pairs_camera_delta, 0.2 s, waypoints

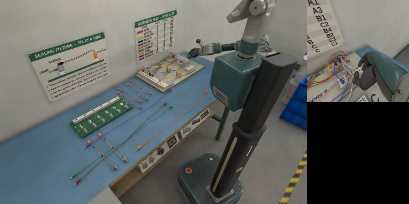R 280 -371 1557, -70 46 55, 15 -66 73, 7, tips 18 31 106, 18 64 108, 7 43 73, -10 40 63, -22 40 58. Base. Camera 1608, -1 -76 -65

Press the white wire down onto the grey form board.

position x=+1 y=-20 z=-22 rotation rx=-0.1 ry=-0.4 rz=-0.4 thumb thumb_x=+0 thumb_y=+1 thumb_z=-1 index index_x=+0 index_y=-1 index_z=+0 middle middle_x=+0 middle_y=+0 middle_z=+1 ring ring_x=+0 ring_y=+0 ring_z=+1 little little_x=+1 little_y=+0 little_z=+1 | base forward=+0 left=+0 turn_left=+0.0
